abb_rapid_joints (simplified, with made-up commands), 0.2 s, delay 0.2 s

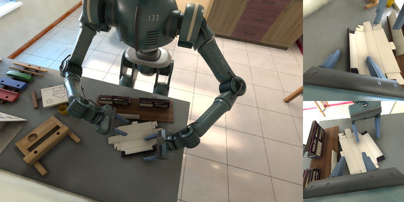R joints 47 16 -47 84 -98 82 -56, 465 36 75, -16 69 -70, 97 24 1, 51. L joints 48 49 -63 87 -75 51 -60, 511 152 17, 18 -72 -67, -97 -24 -1, 80. Torso joints 367. Base. Camera 716 186 680, -57 -10 -82, -24 97 6
T_ROB_R: MoveAbsJ [47.1,16.0,-46.6,83.9,-98.2,81.9,-56.4], v10, fine, tool0;
T_ROB_R: g_MoveTo 50.5;
T_ROB_L: MoveAbsJ [48.0,49.1,-62.9,87.5,-75.5,50.7,-60.2], v10, fine, tool0;
T_ROB_L: g_MoveTo 80.1;
Set_torso [367.4];
Set_base [0.0,0.0,0.0];

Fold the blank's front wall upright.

T_ROB_R: MoveAbsJ [47.1,16.4,-46.4,83.9,-97.9,82.1,-56.6], v10, fine, tool0;
T_ROB_L: MoveAbsJ [49.9,48.6,-62.2,86.0,-75.1,52.3,-60.7], v80, fine, tool0;
Set_base [-0.1,0.0,0.0];
